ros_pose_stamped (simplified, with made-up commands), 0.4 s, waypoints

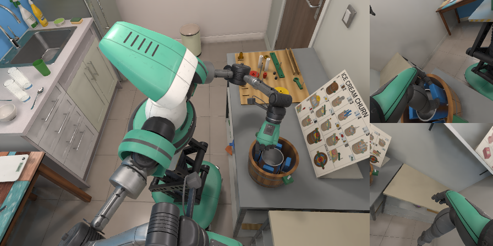R 348 -414 430, 0 0 -100, 100 -1 0, 96, tips 15 -12 123, 21 106 124, 4 106 125, -13 107 122, -28 104 102. L 403 41 173, 0 1 -100, 16 99 1, 24, tips 16 -20 124, 15 -73 126, 7 -45 63, -11 -43 56, -22 -42 51. Base. Camera 346 -471 1004, -28 53 -80, 94 31 -13
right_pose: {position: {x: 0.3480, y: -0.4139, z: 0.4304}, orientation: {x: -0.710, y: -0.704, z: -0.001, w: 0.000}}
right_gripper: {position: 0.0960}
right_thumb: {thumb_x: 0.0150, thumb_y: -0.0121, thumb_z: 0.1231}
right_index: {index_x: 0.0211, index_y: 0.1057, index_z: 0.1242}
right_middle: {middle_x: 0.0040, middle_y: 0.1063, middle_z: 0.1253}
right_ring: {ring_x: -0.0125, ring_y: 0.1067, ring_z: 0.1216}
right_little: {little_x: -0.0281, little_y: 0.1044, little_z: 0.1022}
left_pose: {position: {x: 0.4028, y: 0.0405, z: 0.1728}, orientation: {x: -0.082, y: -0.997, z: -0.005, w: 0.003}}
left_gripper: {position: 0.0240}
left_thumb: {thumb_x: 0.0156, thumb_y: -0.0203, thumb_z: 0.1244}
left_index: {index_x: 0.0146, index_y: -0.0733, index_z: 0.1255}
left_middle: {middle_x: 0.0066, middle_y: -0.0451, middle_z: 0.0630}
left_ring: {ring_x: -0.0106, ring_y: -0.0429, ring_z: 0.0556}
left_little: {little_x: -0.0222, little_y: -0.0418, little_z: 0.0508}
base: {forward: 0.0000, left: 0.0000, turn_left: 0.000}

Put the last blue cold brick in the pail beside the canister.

right_pose: {position: {x: 0.3480, y: -0.4143, z: 0.4303}, orientation: {x: -0.710, y: -0.704, z: -0.001, w: 0.000}}
right_thumb: {thumb_x: 0.0149, thumb_y: -0.0120, thumb_z: 0.1231}
left_pose: {position: {x: 0.4027, y: 0.0422, z: 0.1432}, orientation: {x: -0.082, y: -0.997, z: 0.000, w: 0.004}}
left_gripper: {position: 0.0087}
left_thumb: {thumb_x: 0.0167, thumb_y: -0.0332, thumb_z: 0.1220}
left_index: {index_x: 0.0161, index_y: -0.0605, index_z: 0.1233}
left_middle: {middle_x: 0.0066, middle_y: -0.0443, middle_z: 0.0636}
left_ring: {ring_x: -0.0103, ring_y: -0.0428, ring_z: 0.0556}
left_little: {little_x: -0.0216, little_y: -0.0413, little_z: 0.0510}
